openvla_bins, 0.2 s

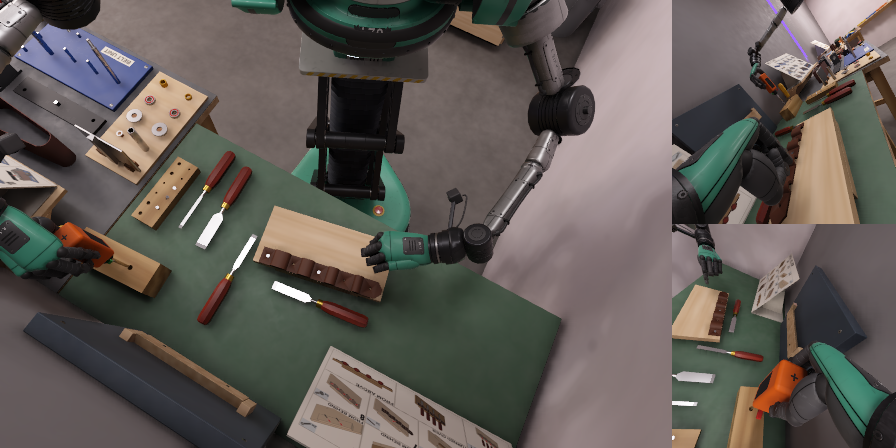R -430 47 674, 11 23 97, 67 70 -24, 35, tips 11 13 125, 24 62 128, 5 63 131, -11 44 120, -28 49 109. L 71 60 838, -53 28 80, 85 17 50, 0, tips 21 -44 81, 18 -48 124, 6 -44 74, -10 -40 66, -22 -39 60. Base. Camera 1732, 4 -33 -94

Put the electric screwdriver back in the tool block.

128 128 128 128 128 128 52 128 128 128 128 128 128 128 128 128 128 128 128 128 128 128 128 128 128 128 128 128 0 128 128 128 128 128 128 128 128 128 128 128 128 128 128 128 128 128 128
